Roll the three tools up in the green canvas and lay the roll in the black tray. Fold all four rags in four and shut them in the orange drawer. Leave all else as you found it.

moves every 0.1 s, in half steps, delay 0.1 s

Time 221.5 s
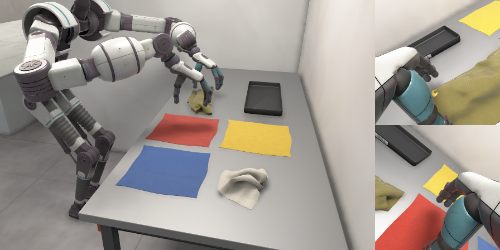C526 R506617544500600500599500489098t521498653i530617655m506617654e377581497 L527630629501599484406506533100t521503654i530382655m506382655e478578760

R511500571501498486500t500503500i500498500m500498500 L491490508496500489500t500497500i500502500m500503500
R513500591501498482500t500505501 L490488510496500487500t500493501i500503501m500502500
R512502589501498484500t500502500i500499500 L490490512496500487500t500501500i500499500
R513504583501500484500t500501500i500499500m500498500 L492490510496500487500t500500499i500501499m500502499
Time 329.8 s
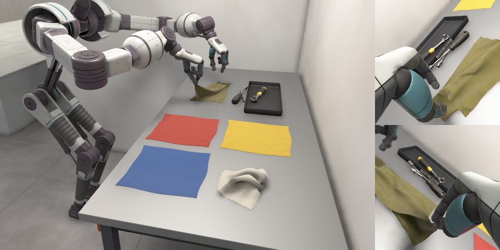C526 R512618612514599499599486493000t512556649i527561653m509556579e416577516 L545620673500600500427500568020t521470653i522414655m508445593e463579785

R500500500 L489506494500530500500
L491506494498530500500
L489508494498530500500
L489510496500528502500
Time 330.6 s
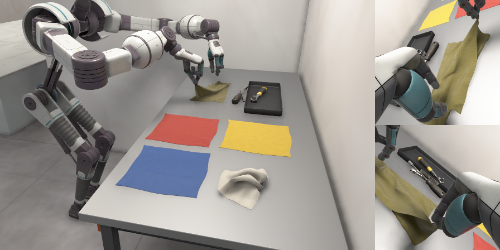C526 R512618612514599499599486493000t512556649i527561653m509556579e416577516 L540623670501600500462500593020t521470653i522414655m508445593e464582783

L491510496500530502500e510502486
L491510496500530502500e511506484
L490512492500530500500e511510482
L491514494502530500500
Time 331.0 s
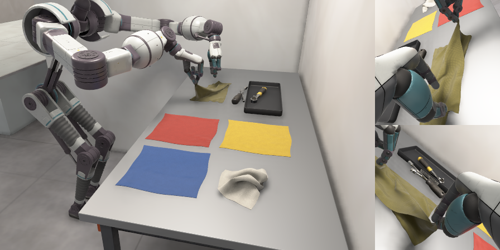C526 R512618612514599499599486493000t512556649i527561653m509556579e416577516 L538625669500600500483500599020t521470653i522414655m508445593e465583781

L491516494502530500500
L491518494502530502500
L491518494500530502500
L493518495502530500500
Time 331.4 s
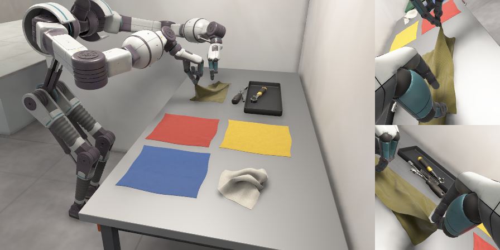C526 R512618612514599499599486493000t512556649i527561653m509556579e416577516 L536628667500600500505499600020t521470653i522414655m508445593e468585777

L493520495502530500500
L493518495502530500500
L493518497502530502500e514502475
L495516497502528502500
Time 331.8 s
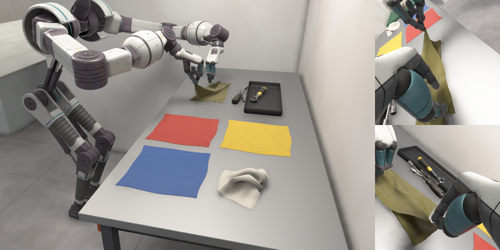C526 R512618612514599499599486493000t512556649i527561653m509556579e416577516 L535633667501600501527499596020t521470653i522414655m508445593e470588772

L498516498502518500500
L500518498
L498518500
L498518500
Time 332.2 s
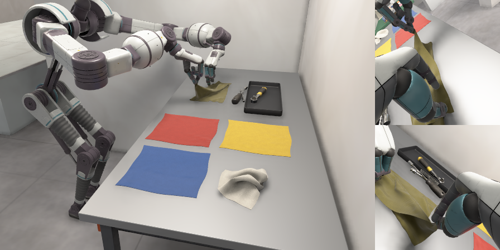C526 R512618612514599499599486493000t512556649i527561653m509556579e416577516 L534636666501600502537498593020t521470653i522414655m508445593e472588768

L500518500
L500518498
L500518498
L500516500
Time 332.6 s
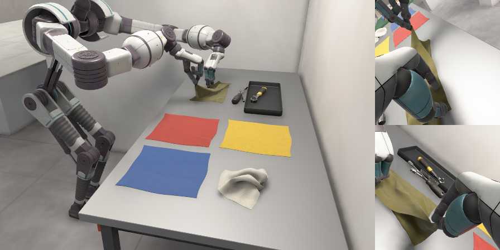C526 R512618612514599499599486493000t512556649i527561653m509556579e416577516 L534640666501600502537498593020t521470653i522414655m508445593e471590768

L500514502
Li500499500
hold
hold
L500512502
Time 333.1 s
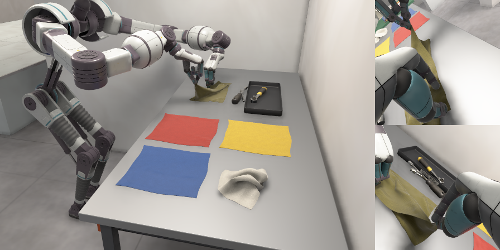C526 R512618612514599499599486493000t512556649i527561653m509556579e416577516 L534640666501600501537499593019t521470653i523415654m508445593e471591768

hold
Li500498500
Lt500498500i500501500
Lt501494499i501505499m500501499
Lt501488498i501511498m501501496
Lt501484496i502516496
Lt501484496i502515496m500500496
Lt501490497m500500496
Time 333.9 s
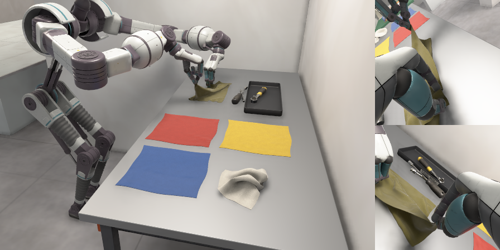C526 R512618612514599499599486493000t512556649i527561653m509556579e416577516 L534641666501600501537499593003t522459651i524425652m509446589e471591768

Lt500499500i500502500m500500496
L500504502500500500500t500503502i500498502m500500496
Lt499504502i499497502m500500496
Lt499504502i499496502m500500496
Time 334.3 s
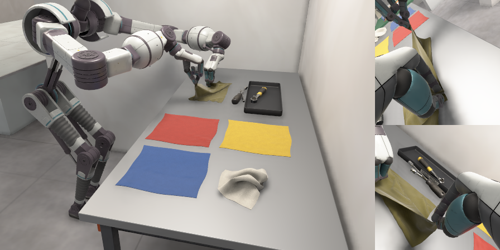C526 R512618612514599499599486493000t512556649i527561653m509556579e416577516 L534641666501600501537499593000t522453650i525431651m509446584e471591768

Li499496502
Lt500504502i499496502m500499500
Lt500505501i499495502m500501504
Lt500506501i499493502m500500509
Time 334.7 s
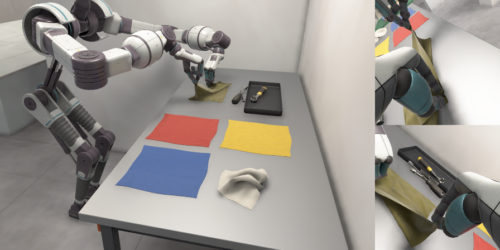C526 R512618612514599499599486493000t512556649i527561653m509556579e416577516 L534640666501600501537499593000t522456652i524429653m509445581e471591768

Lt500504501i499495502m500500506
Li499494502m500500503
Lm500500505
Lt500496499i500499500m500500503
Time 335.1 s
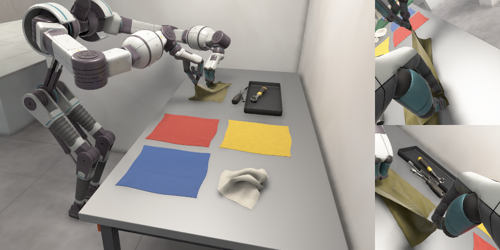C526 R512618612514599499599486493000t512556649i527561653m509556579e416577516 L534640666501600501537499593002t521460653i524428654m509446589e471591768

Lt500495499i500501500m500499498
Lt501491498i501505499m500500496
Lt501489497i501509497m500500496
Lt502484494i503515494m500500496
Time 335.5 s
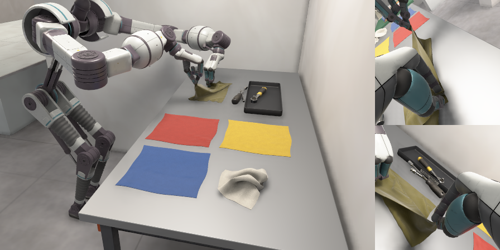C526 R512618612514599499599486493000t512556649i527561653m509556579e416577516 L534640666501600501537499593000t522453651i525430653m509446588e471591768

Lt502485494i503515494m500500496
Li503515494m500500496
Lt501485495m500500496
Lm500500496
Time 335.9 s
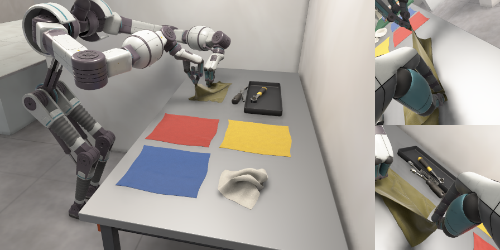C526 R512618612514599499599486493000t512556649i527561653m509556579e416577516 L534641666501600501537499593000t523451651i526432653m509446583e471591768

Li502516494m500499497
Lm500499498
Lt501484494
Li503517493
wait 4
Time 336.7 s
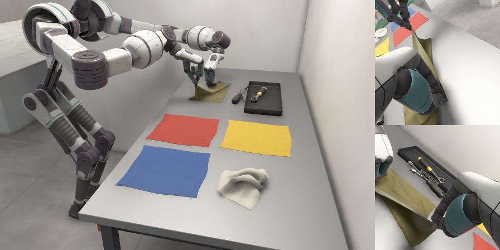C526 R512618612514599499599486493000t512556649i527561653m509556579e416577516 L534641666501600501537499593000t523451651i525432653m509445579e471591768

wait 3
L501494504
R498500502 L499480506500498500500
R496500503 L497468507500496500500e498480513
R494500503 L495464505500496500500
R492500503 L493464505
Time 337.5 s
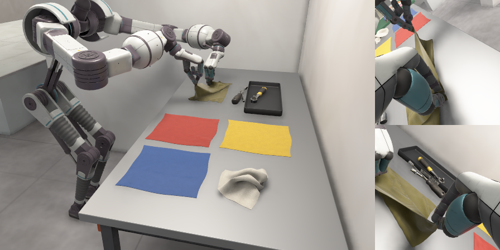C526 R512618612514599499599486493000t512556649i527561653m509556579e416577516 L534637667501600501536499593000t523451651i525432653m509445579e471589769

R492500503 L493468507498496500500
R494500503 L494472509
R492500503 L491474508500496502500
R491500504 L491474506
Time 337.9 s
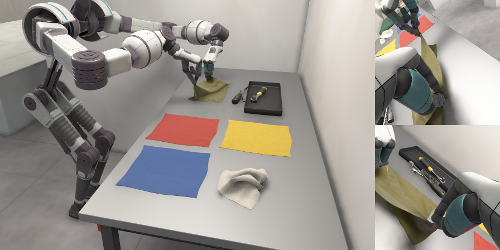C526 R510618613514599499599486493000t512556649i527561653m509556579e416577516 L532630668501600500534499594000t522451651i525432653m509445579e470587772

R491500504 L489476508500498500500
R491500504 L489480508498496500500
R489500506 L490484510
R489500506 L488488510498496502500
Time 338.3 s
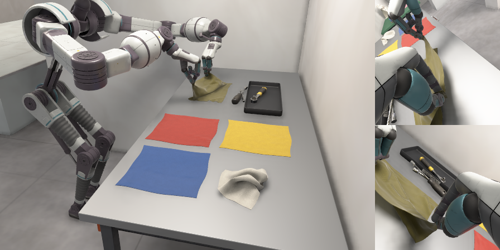C526 R509618613514599499599486493000t512556649i527561653m509556579e416578516 L530625670500600500531500595000t522451651i525432653m509445579e469585775

R487502506 L486488511500496502500
R485502507 L484488511500496500500
R483502509 L482488511500496500500
R483504509 L478490512500496500500e486488525
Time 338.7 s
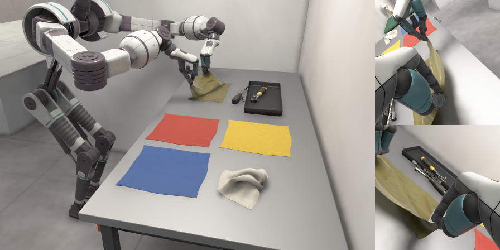C526 R506618615514599499599486493000t512556649i527561653m509556579e415578516 L527623672500600500529500596000t522451651i525432653m509445579e467584778

R481504510 L478490514500494500500
R479504510 L478490514500494500500
R479504510e497500496 L476492515498496502500
R479506510e500498500 L476494515498496502500
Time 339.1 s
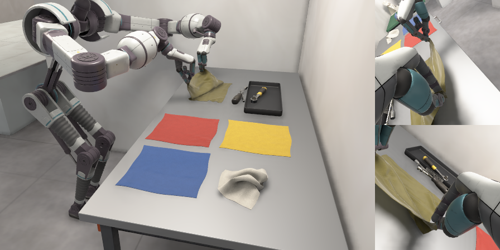C526 R502619617514599499599486493000t512556649i527561653m509556579e415579516 L523620675500600500525500597000t522451651i525432653m509445579e463582784

R479506510e500500500 L476496513500496500500
R479506510e500502500 L476498513500494500500
R481508508 L476498511
R481508506 L477500510500496502500
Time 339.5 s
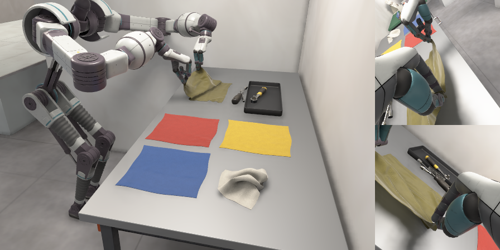C526 R498620619514599499599486493000t512556649i527561653m509556579e415579516 L518619677500600500522500598000t522451651i525432653m509445579e460581789

R481508508 L477504510
R481510506 L477508510500498500500
R481512508 L477510510
R481514506 L477514510
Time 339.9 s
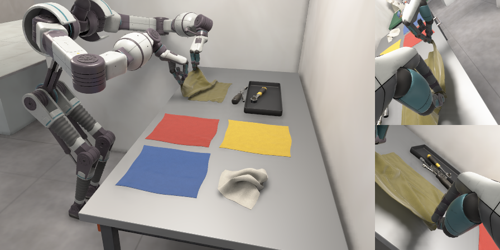C526 R494621620514599499599486493000t512556649i527561653m509556579e414580516 L513620679500600500520500598000t522451651i525432653m509445579e456581793

R481516508 L477518510
R481516506 L477520510500498500500
R481516508 L477520510
R481518506 L477520508
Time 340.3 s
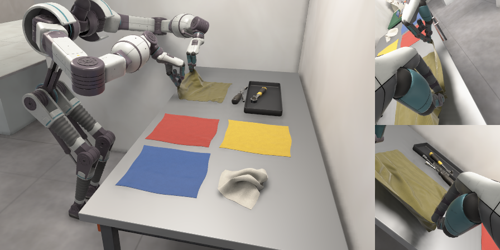C526 R490625621514599499599486493000t512556649i527561653m509556579e414583516 L508624682500600500519500598000t522451651i525432653m509445579e453582796

R481518506e495506497 L477520508498498500500
R481518506e498502498 L479520508
R481516508 L479520508500498500500
R481516508 L479520508
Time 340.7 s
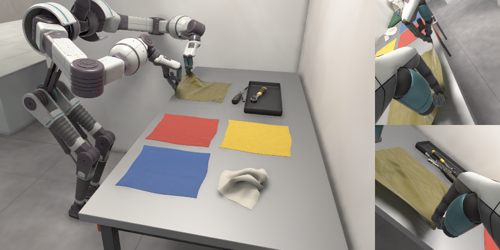C526 R486628623514599499599486493000t512556649i527561653m509556579e413584516 L503628683500600499518501598000t522451651i525432653m509445579e449582800

R483516505500500502500 L481518508
R483518505 L481518508
R481518506500500502500 L481518506e488494512
R481516506 L481520506
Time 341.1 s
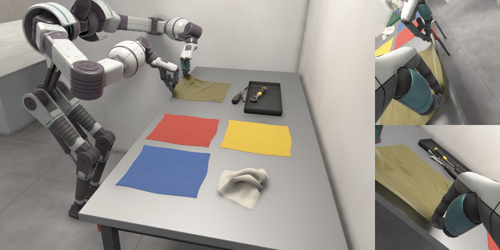C526 R482632624513599499599487493000t512556649i527561653m509556579e412587516 L499632685500600500517500599000t522451651i525432653m509445579e446583802

R481516506500500502500 L481518508
R483518505 L481520508
R483518505498500502500 L483520505
R483518505499500504500 L483520505
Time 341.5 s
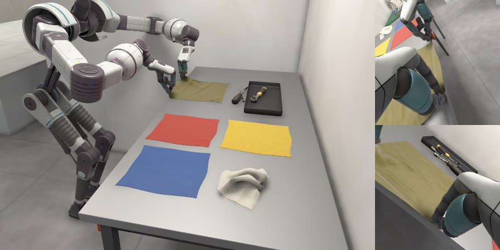C526 R478635625512599500599488493000t512556649i527561653m509556579e411589516 L495636686500600500517500599000t522451651i525432653m509445579e443582805

R483516505 L485518507
R489510504 L491512504
hold
L500500500
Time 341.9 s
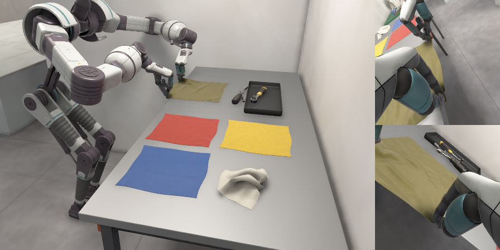C526 R475638626510599499599489493000t512556649i527561653m509556579e411592516 L492639687500600500517500599000t522451651i525432653m509445579e441583806

hold
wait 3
R498502500 L500500502
R494502501500500498500t512521492i504478489m500500502 L501500504i502516494
R494500501t510505499i500493497m500499507 L503500506t501490497i502511496m500500502
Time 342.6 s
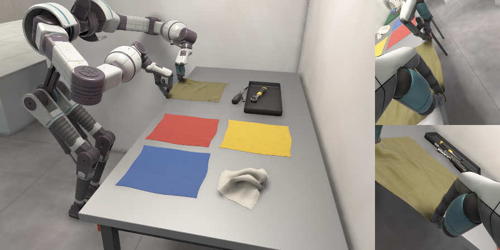C526 R475639626510599499599490493000t512556649i526561653m509556579e411592517 L492639687500600500517500598000t522451651i525432653m509445579e441582806

R494500501500500498500t509494503i499505501m500500509e499494496 L503500508t500501500i500501500m500500505
R496500499t508487504i498511502m500500507 L501500508t500510502i499492502m500503510
R496500499500500498500t510490503i499510502m500500507 L501500506t499509502i498493502m499501511
Rt506492501i499508501m500499506 L501500504t499511502i498490502m500500504
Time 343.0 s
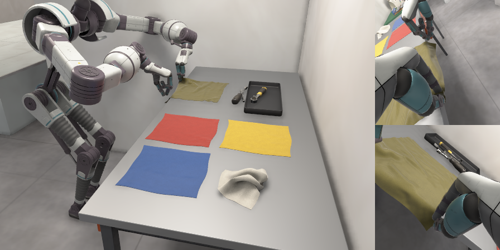C526 R473639626512599499599488493000t518548653i525569654m509555588e411591516 L493639689500600500517500598000t522456652i524428654m509447587e440582807

R498498500t502498500i500502500 L501500506t499503500i499497500m500500503
R498498500500500498500t499496500i499504500 L501500506t500504500i500496500m500499503
Rt499498500i499502500 L503500506t500499500i500501500
R498498498t500495500i499505500 L503500504t500503500i499497500
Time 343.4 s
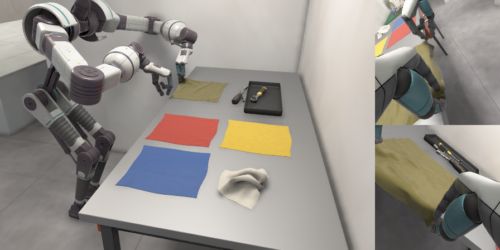C526 R473638626513599499599487493001t521542653i524574655m509554593e411591516 L493639690500600500517500598008t521462653i523421655m509446592e439582808

Rt500498500i500502500 L501500504500498500500t500501500i500499500
R501496496t500495500i499504500 L503498504500492500500t500505500i499495499
R503494495t500498500i500502500 L505494503500484500500t500501500i500499500
R507488493500502502500t500495500i499505500 L509490502500480500500t500503500i499497500
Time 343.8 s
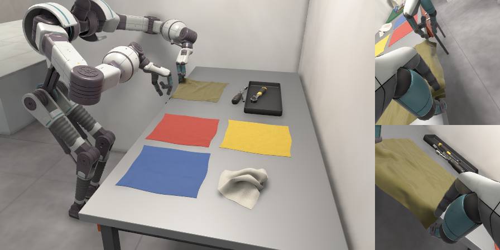C526 R473638626513599499599487493008t521538653i523578655m509554593e410591516 L493639690500600500514500599013t521465653i523419655m509445593e439581808

R510484490501502504500t500499500i500502500 L513484504500480500500i500498500
R512480490t500496500i499504500 L517478503500480500500t500505500i499495500
R514476487501500504500t500498500i500502500 L521472502500480500500t500501500i500499500
R518470485501502504500t500495500i499505500 L523468502498480500500t501503500i500497500
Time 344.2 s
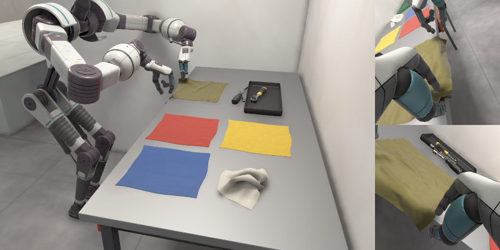C526 R475634623511599499599489492013t521535653i523582655m509554593e410589515 L496635690500600500499500600018t521469653i523415655m509445593e438580809

R521468482499502504500t501498500i500502500 L527466503498480498500t501501500i500499500
R523464482499502504500t500496500i499504500e498468490 L531464502500480498500t500505500i499495500
R523462482t500499500i500501500e496466489 L531462502500480500500t500501500i500499500
R527460479501502504500t500495500i499504500 L535458500500480500500t500504500i499496500
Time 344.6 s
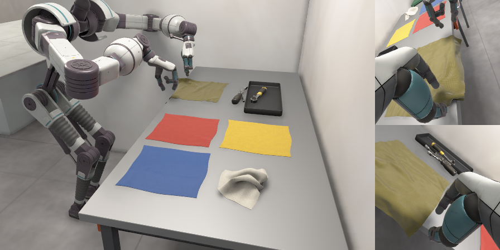C526 R479627618508600499599492491019t521531653i522585655m509554593e409584513 L502628689500600500485500599022t521471653i522412655m509445593e438578809

R530460476t500498500i500501500 L536458497500480500500t500501500i500499500e515486491
R534458475501502504500t500495500i499504500 L537456493500480500500t500504500i499496500e518484489
R496512509500500500500t500493500i499507500 L505504503500500500500t500507500i499494500
Rt500491500i499510500 L505500503t500509500i499492499
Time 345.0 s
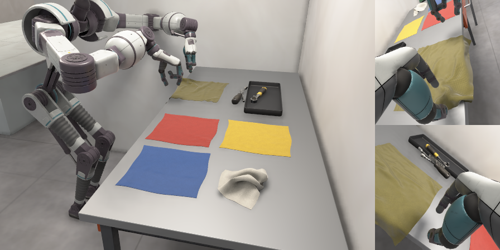C526 R485619613506600500599494489024t521527653i522589655m509554593e408578511 L505624689500600500479500598026t521474653i522409655m509445593e440577808

Rt500492500
Li500497500
Ri500502500
Li500499500
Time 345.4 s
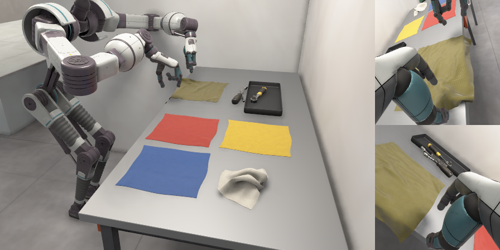C526 R481623616507600500599493490038t521518653i521598655m509554593e408580511 L505624689500600500479500598038t521482653i521402655m509445593e440577808

Lt500505501i501493501m500500507
Lt500515502i504485502m498493530
Lt500522500i506476500m497462553
Lt501523498i507477498m493433550
Lt500518497i505484497m497443527
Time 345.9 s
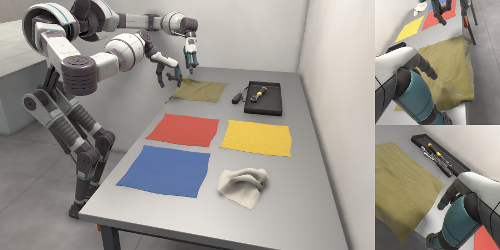C526 R481623616507600500599493490038t521518653i521598655m509554593e408580511 L505624689500600500479500598077t521500654i526381656m504425639e440577808

Lt500510498m503468506
Lm503483500
hold
hold
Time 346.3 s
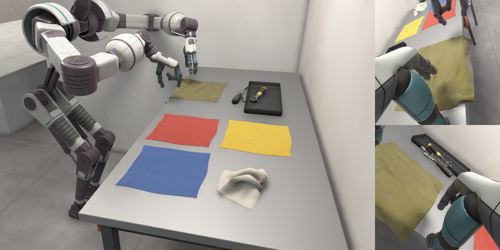C526 R481623616507600500599493490038t521518653i521598655m509554593e408580511 L505624689500600500479500598119t521513652i530372654m505374655e440577808

Rt500499500i500502500
Rt500492501i502509501m499501513
Rt500481501i505520501m498515539
Rt501476500i506522500m497550556
